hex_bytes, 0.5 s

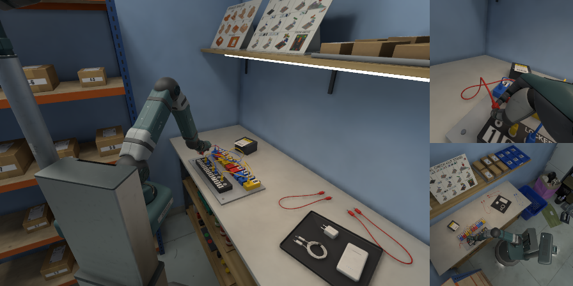R -95 647 1175, -24 84 48, 81 -9 57, 3, tips 16 33 124, 17 57 126, 6 45 63. Base. Camera 742, -1 45 89, 100 3 0

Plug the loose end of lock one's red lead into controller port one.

7C67EB8728107FF829FF8800800800800800800800800800800800800
